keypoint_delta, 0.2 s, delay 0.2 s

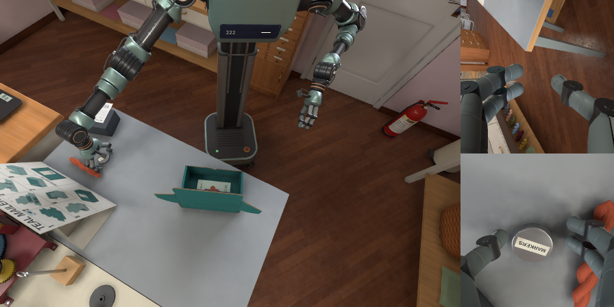R -513 893 388, 0 100 1, -43 1 -91, 63, tips 0 -41 146, 12 39 147, -12 40 146. L 371 748 517, -28 60 -75, -6 77 64, 30, tips 0 24 146, 12 -23 147, -12 -23 147. Base. Camera 914, 6 90 44, 100 -7 0

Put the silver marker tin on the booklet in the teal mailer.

R500504501501501504497500496t500500500i500500500m500500500 L499500501501503502501496497t500500500i500500500m500500500 B500500500
